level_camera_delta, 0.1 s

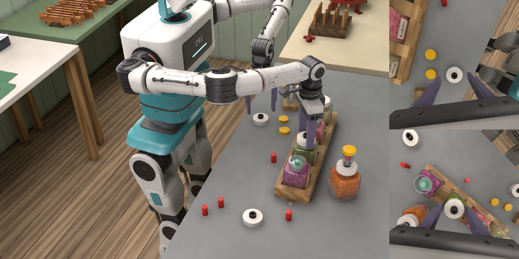R 287 972 1199, 0 100 0, -12 0 99, 68. L 171 1036 1466, 0 100 0, -100 0 -9, 82. Base. Camera 1096, -5 61 79, 100 8 0

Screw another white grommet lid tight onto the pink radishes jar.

R500499500500442500500 L500500500 B500500500
